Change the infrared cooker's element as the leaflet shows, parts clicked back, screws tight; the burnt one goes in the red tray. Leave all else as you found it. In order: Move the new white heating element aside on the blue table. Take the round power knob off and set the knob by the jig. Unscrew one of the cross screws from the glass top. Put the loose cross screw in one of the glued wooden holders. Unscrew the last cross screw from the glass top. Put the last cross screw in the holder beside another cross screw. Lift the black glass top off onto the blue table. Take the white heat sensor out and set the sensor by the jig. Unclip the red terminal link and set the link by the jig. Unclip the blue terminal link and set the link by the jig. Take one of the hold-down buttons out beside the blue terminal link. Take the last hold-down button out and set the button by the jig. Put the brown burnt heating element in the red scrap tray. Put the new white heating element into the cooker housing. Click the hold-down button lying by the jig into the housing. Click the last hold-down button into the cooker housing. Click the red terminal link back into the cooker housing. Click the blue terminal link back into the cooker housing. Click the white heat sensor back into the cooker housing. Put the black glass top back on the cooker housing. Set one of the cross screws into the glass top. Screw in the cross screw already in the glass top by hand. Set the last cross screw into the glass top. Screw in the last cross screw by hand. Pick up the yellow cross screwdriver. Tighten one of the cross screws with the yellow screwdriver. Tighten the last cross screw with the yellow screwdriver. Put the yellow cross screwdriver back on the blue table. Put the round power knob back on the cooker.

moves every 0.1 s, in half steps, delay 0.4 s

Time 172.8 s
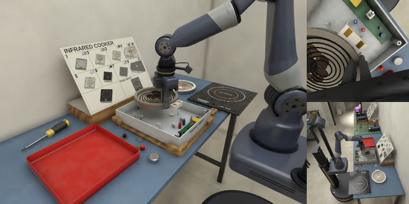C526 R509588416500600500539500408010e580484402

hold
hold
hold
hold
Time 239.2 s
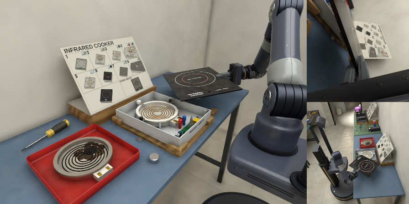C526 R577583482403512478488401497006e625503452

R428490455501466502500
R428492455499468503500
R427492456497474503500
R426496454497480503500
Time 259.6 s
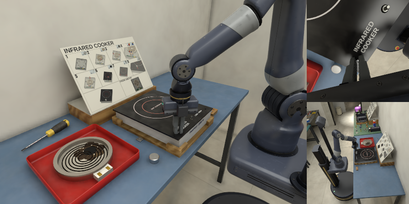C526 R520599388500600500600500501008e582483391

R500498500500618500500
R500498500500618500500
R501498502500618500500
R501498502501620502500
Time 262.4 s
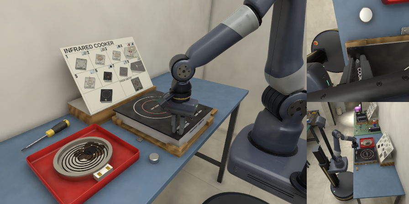C526 R520599388500600500407500537015e582483391

R503500501500382500500
R503498501498382501500
R501498502498382501500
R500500500500382500500
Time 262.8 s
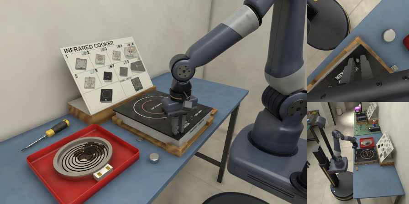C526 R520599388500600500413500450015e582483391

R502500499500382500500
R503498501498380501500
R501498502498382501500
R501500502500382500500
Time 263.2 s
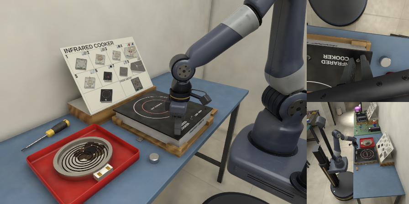C526 R520599389500600500484500401015e582483391

R503500501501382502500
R503498501499382503500
R503498501500382500500
R501500502500380500500
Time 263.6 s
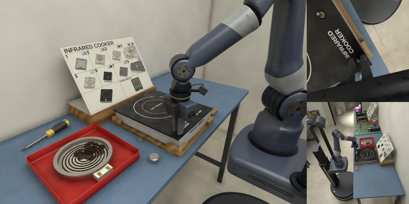C526 R520599388500600500568500426015e582483391

R500500500500382500500
R500498500498382501500
R503498501498382501500
R503500501500382500500
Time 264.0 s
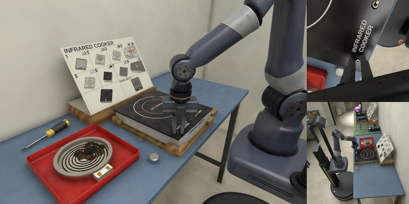C526 R520599388500600500600500507015e582482391

R501500502500392500485
R501500502498432501500
hold
hold
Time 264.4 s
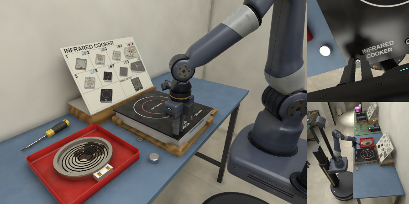C526 R520599388500600500556500583015e582483391

R503500501500500500500
hold
hold
R503498501502550499500
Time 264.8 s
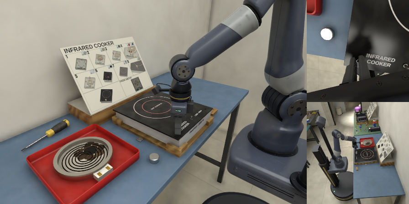C526 R520599388500600500518500598008e582483391

R503498501502600499500
R503498501502618499500
R503498501500618500500
R503498501500618500500
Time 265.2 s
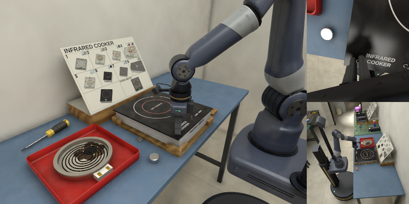C526 R520599388500600500523500597008e582483391

R502498499500618500500
R500498500502618499500
R500498500502618499500
R500498500500620500500
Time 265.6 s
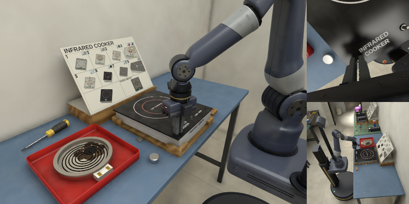C526 R520599388500600500590500544008e582483391

R500500500500618500500
R500498500500618500500
R500498500500618500500
R500498500500620500500
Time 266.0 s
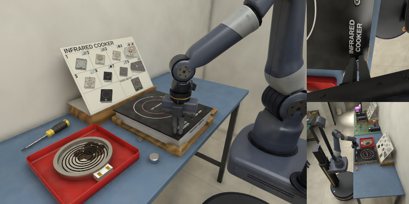C526 R520599388500600501591500458008e582483391

R500500500501618502500
R500498500501618502500
R499498503500618500500
R501498502500618500500
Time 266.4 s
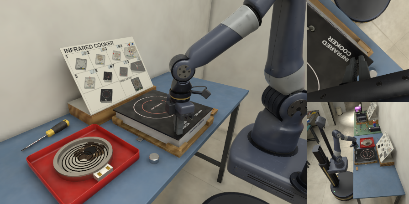C526 R520599388501600500524500403008e582483391

R501500502500620500500
R501498502502618499500
R501498502502618499500
R501498502502620499500
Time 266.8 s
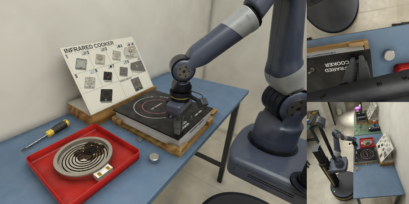C526 R520599388500600500439500421008e582483391

R501500502500620500500
R501500502502618499500
R501500502502618499500
R501500502502618499500
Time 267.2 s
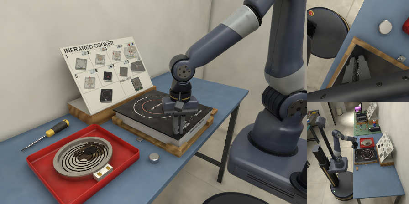C526 R520599388500600500400500499008e582483391

R501500502501610502510
R501498502501568502507
R503498501500526500500
hold
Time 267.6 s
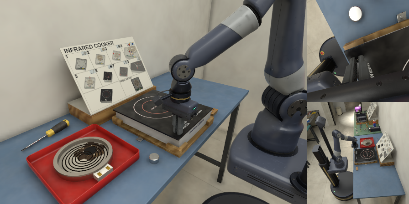C526 R520599388501600500437500577008e581483391

R503500501500490500500
R501498502500448500500
R501498502500406500500
R503498501500386500500
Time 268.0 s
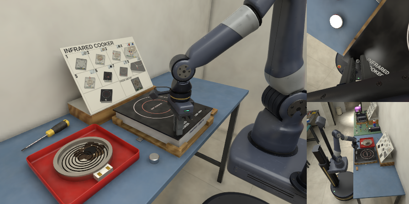C526 R520599388500600500474500597015e582483391

R503498501498382501500
R500498500498380501500
R500500500499382503500
R503500501500380500500
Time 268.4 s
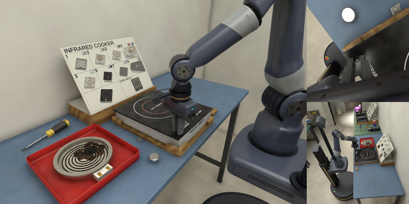C526 R520599388500600500432500574015e582483391

R503498501500382500500
R501498502498382501500
R501500502498382501500
R503500501500382500500
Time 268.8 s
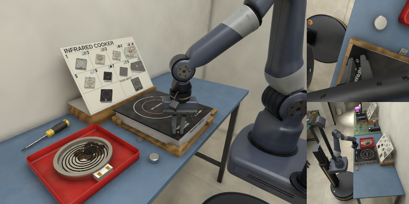C526 R520599388500600500400500493015e582483391

R502500499500382500500
R502498499500380500500
R501498502498382501500
R501498502498382501500
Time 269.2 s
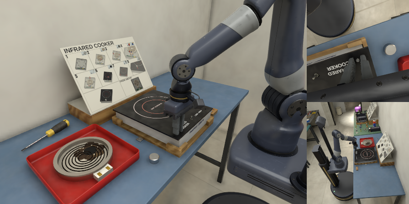C526 R520599388500600500443500418015e582483391

R501500502500382500500
R503500501500382500500
R503500501498382501500
R501498502498382501500
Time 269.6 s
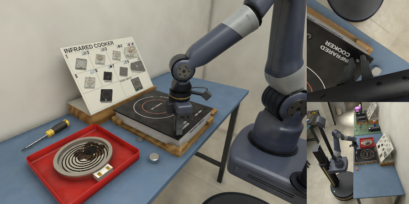C526 R520599388500600500529500404015e582483391

R501498502499380503500
R500500500501380502500
R503500501500382500500
R503498501500382500500
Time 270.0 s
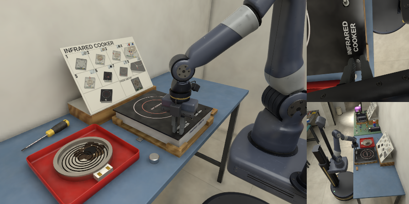C526 R520599388501600500593499463015e582483391

R501498502498382501500
R502500499498382501500
R503502501500390500485
R501500502500432500500
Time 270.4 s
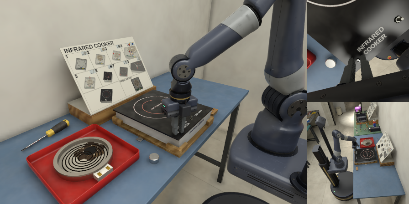C526 R520599388500600500587499549015e582483391

R501500502500476500500
hold
hold
hold
